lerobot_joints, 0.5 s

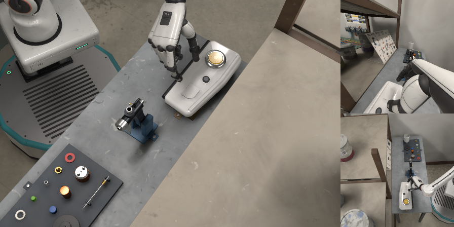R joints -52 10 107 -75 81 127, 547 314 153, 47 18 -87, 41 -91 3, 44, tips 21 21 177, 21 112 178, 9 62 105, -14 57 94, -31 56 84. Torso joints 386. Camera 1078 -128 1198, -36 27 -89, 51 86 5
{"j1.pos": -52.1, "j2.pos": 9.8, "j3.pos": 107.3, "j4.pos": -75.3, "j5.pos": 81.5, "j6.pos": 127.4, "grip.pos": 33, "thumb_x.pos": 21.3, "thumb_y.pos": 21.3, "thumb_z.pos": 176.9, "index_x.pos": 21.2, "index_y.pos": 112.2, "index_z.pos": 178.0, "middle_x.pos": 9.2, "middle_y.pos": 61.8, "middle_z.pos": 105.3, "ring_x.pos": -14.0, "ring_y.pos": 56.8, "ring_z.pos": 93.9, "little_x.pos": -30.5, "little_y.pos": 55.8, "little_z.pos": 84.1, "t1.pos": 385.9}

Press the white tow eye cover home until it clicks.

{"j1.pos": -57.4, "j2.pos": 3.0, "j3.pos": 107.9, "j4.pos": -76.4, "j5.pos": 91.5, "j6.pos": 121.6, "grip.pos": 33, "thumb_x.pos": 21.4, "thumb_y.pos": 20.8, "thumb_z.pos": 176.9, "index_x.pos": 21.2, "index_y.pos": 112.4, "index_z.pos": 178.0, "middle_x.pos": 9.2, "middle_y.pos": 61.9, "middle_z.pos": 104.7, "ring_x.pos": -14.1, "ring_y.pos": 56.9, "ring_z.pos": 93.5, "little_x.pos": -30.1, "little_y.pos": 55.9, "little_z.pos": 84.0, "t1.pos": 386.0}
